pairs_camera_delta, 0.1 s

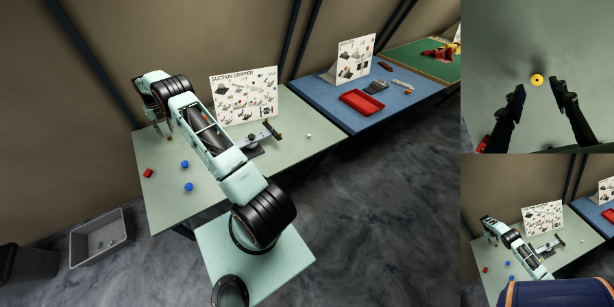R -365 -128 874, 0 58 82, 78 -51 36, 48. Base. Head -27 55. Camera 719, 0 -57 -82

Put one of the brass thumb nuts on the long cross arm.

position x=+0 y=+7 z=+11 | head pan=+0.1 tilt=+0.0
